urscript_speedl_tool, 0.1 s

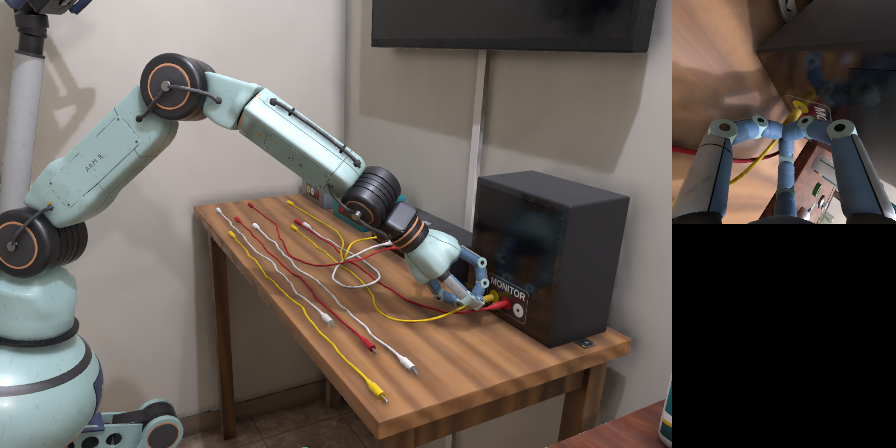R 238 403 822, 72 69 -4, 56 -61 -56, 0, tips 0 -9 133, 5 3 131, -6 7 135. Base. Camera 436, 0 31 95, 100 -1 0

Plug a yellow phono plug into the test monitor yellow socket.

speedl(in_tool([0.016, 0.001, 0.017, 0.00, 0.00, 0.00]), a=5)
rq_move(216)
set_thumb([0.000, 0.000, 0.000])
set_index([0.000, 0.000, 0.000])
set_middle([0.000, 0.000, -0.010])
set_base([0.000, 0.000, 0.00])
